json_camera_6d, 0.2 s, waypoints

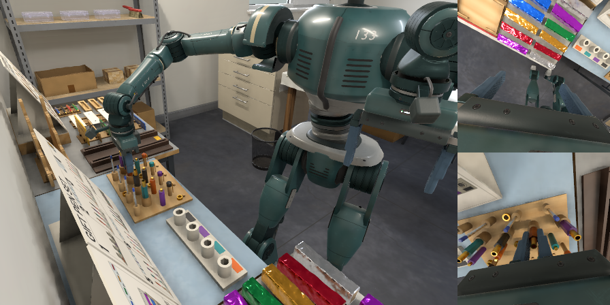R -315 45 916, -3 86 50, -58 -43 70, 15. L 254 28 465, -2 86 51, -80 -32 51, 110. Base. Camera 1355, 2 -86 -51
{"right": {"position": [-0.315, 0.045, 0.916], "rotation": [-0.816, 0.272, -0.510, -0.577, -0.426, 0.697], "gripper": 0.015}, "left": {"position": [0.254, 0.028, 0.465], "rotation": [-0.597, 0.394, -0.699, -0.802, -0.317, 0.506], "gripper": 0.110}, "base": [0.000, 0.000, 0.000]}

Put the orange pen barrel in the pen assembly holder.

{"right": {"position": [-0.315, 0.030, 0.907], "rotation": [-0.816, 0.272, -0.510, -0.577, -0.426, 0.697], "gripper": 0.000}, "left": {"position": [0.254, 0.028, 0.465], "rotation": [-0.597, 0.394, -0.699, -0.802, -0.317, 0.506], "gripper": 0.110}, "base": [0.000, 0.000, 0.000]}
